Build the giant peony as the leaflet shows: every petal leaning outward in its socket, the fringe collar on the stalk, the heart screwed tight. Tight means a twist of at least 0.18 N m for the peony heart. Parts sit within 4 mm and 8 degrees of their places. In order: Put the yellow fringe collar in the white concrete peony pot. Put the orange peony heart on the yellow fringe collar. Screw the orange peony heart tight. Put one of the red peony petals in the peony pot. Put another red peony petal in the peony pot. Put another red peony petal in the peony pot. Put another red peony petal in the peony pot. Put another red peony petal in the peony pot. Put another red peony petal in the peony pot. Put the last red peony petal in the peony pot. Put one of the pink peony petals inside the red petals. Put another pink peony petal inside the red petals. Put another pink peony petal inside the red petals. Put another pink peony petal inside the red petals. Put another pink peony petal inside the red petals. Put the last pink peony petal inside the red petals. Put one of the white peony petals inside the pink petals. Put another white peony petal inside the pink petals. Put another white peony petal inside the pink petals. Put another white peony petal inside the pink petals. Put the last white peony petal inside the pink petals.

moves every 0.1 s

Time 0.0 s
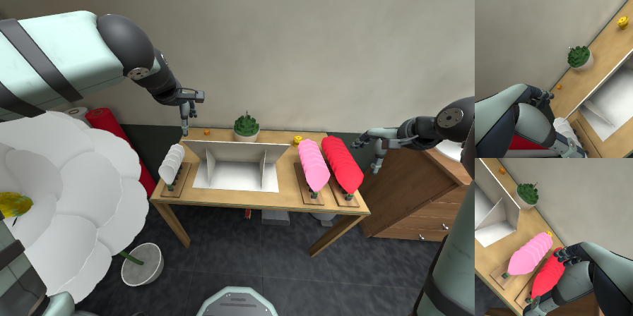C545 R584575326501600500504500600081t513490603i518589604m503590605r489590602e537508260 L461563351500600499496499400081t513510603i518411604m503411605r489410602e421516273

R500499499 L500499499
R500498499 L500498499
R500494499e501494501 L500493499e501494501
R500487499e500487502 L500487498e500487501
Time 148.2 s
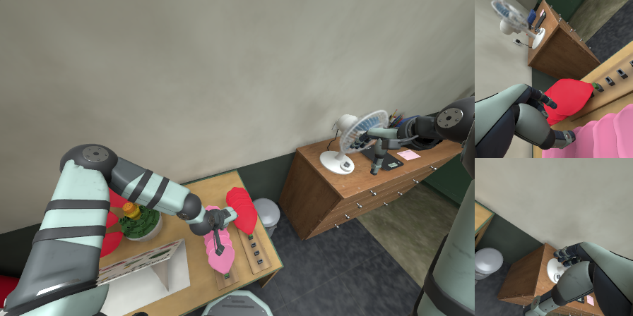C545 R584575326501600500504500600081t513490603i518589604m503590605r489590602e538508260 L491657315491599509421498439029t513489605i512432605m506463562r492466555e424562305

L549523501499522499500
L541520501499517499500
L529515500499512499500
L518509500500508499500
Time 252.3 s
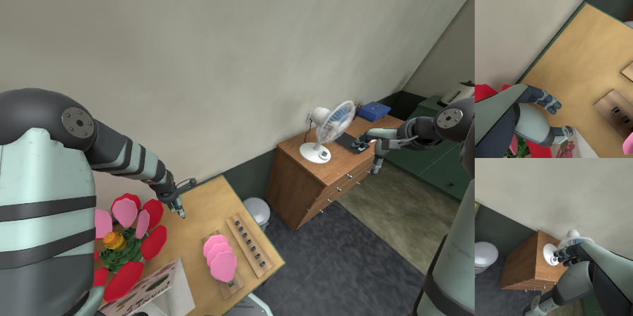C545 R584575326501600500504500600081t513490603i518589604m503590605r489590602e538508260 L443644320531583454551445435031t513482605i520439606m506439606r491466555e439528293

L551527481501507499500
L544524482500506499500
L533518486500504499500
L521512491500502500500
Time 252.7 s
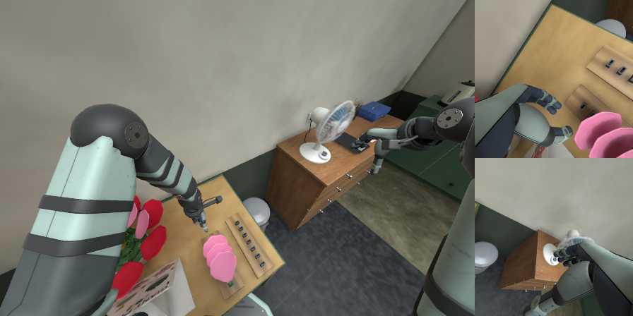C545 R584575326501600500504500600081t513490603i518589604m503590605r489590602e537508260 L464656313527583451544444429031t513482605i520439606m506439606r491466555e451536298

L510506495500501500500
hold
hold
hold
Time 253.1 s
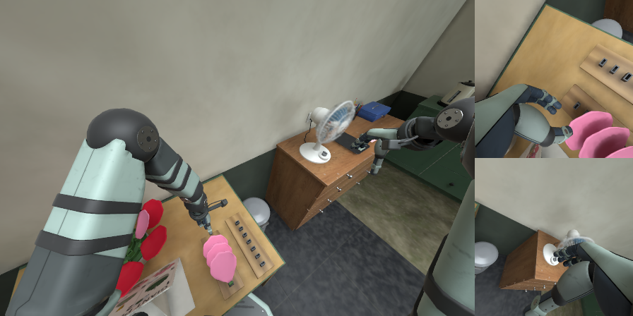C545 R584575326501600500504500600081t513490603i518589604m503590605r489590602e537508260 L468658311526583451543445429031t513482605i520439606m506439606r491466555e454537298

hold
hold
L498500499
hold
hold
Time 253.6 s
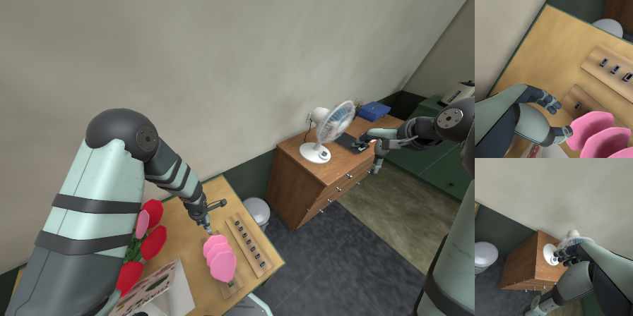C545 R584575326501600500504500600081t513490603i518589604m503590605r489590602e537508260 L468658311526583451543445429031t513482605i520439606m506439606r491466555e453537298

hold
L502504494t500496500i500505500m500504500
L505510489500501500500t500494500i500506500m500506500
L507514487i500506500
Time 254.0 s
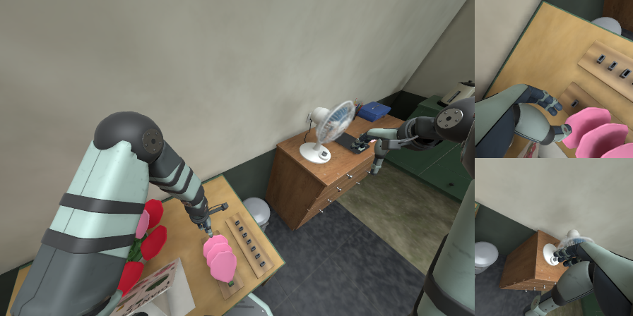C545 R584575326501600500504500600081t513490603i518589604m503590605r489590602e538508260 L469660309526583451543444429025t513479605i520443606m506442606r491466555e455539299

L507516487t500495500i500507500m500506500
L506514488t500496500i500506500m500506500
L504511491500500499500t500496500i500507500m500506500
L502506495t499495500i500507500m500506500
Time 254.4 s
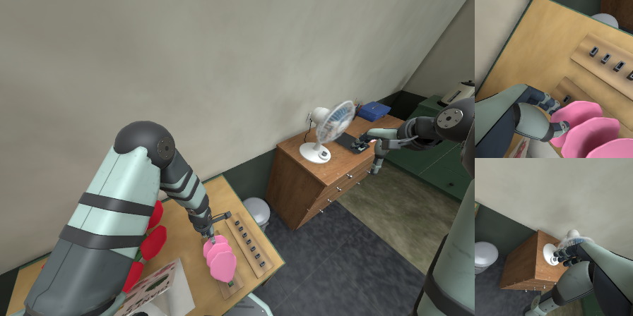C545 R584575326501600500504500600081t513490603i518589604m503590605r489590602e537508260 L472667304526583450542444429011t513474605i520451606m506450606r491466555e458545301

L500501498t499495500i500507500m500506500
Lt500495500i500506499m500506499
Lt500495500m500506499
Lt500495500
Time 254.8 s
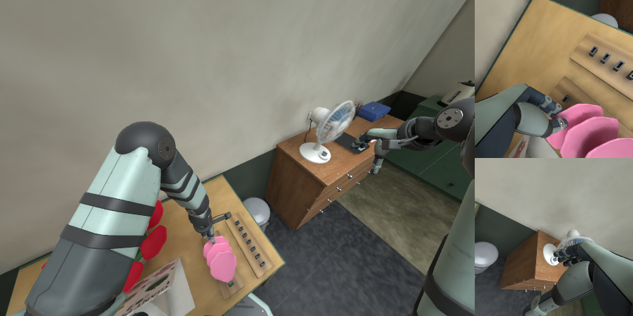C545 R584575326501600500504500600081t513490603i518589604m503590605r489590602e537508260 L472667304526583451542444428000t513469605i520457606m506456605r491466555e458545302

Lt500497499i500503499m500501499
Lt501493497i499505498m499502498r500500499
Lt501489495i498507497m499504497r500500497
hold
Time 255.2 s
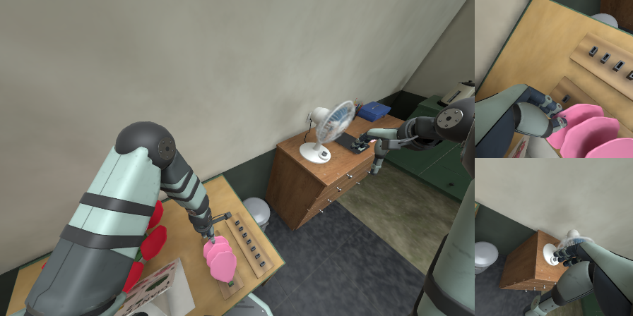C545 R584575326501600500504500600081t513490603i518589604m503590605r489590602e537508260 L472667304526583451542444428000t513468604i520458605m505457604r491466554e458545302

Li498506498
L499498499r500500498
L499491500r500500498
L499484500r500500498
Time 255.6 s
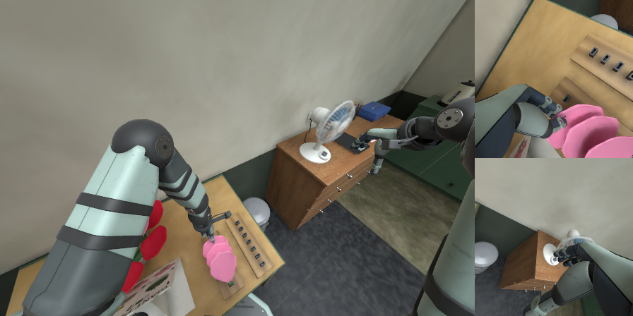C545 R584575326501600500504500600081t513490603i518589604m503590605r489590602e537508260 L472665304526583451542444428000t512467604i520458605m505457604r492466551e457544301

L497481502
L495480506r500499498
L491480514
L487479521
